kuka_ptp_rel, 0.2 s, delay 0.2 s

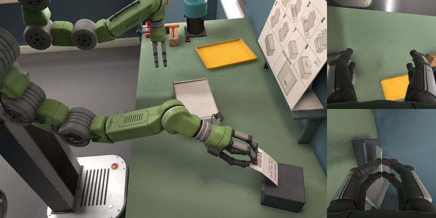R joints 10 3 40 66 5 -56 26, 737 -344 986, 84 -28 -47, 45 -15 88, 0, tips 18 -6 146, 18 7 146, -18 7 147, -18 -6 146. L joints 5 -17 84 48 58 -152 -34, 492 254 955, 1 9 -100, 0 100 9, 126, tips 18 74 147, 18 -74 146, -18 -74 146, -18 74 147. Torso joints 716. Base. Camera 518 -753 1633, -3 70 -72, 100 -4 -8

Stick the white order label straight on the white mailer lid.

R: PTP_REL {A1 0.03, A2 -0.16, A3 0.07, A4 0.15, A5 0.05, A6 -0.04, A7 -0.03}
L: PTP_REL {A1 0.02, A2 -0.12, A3 0.08, A4 0.08, A5 0.03, A6 -0.02, A7 0.00}
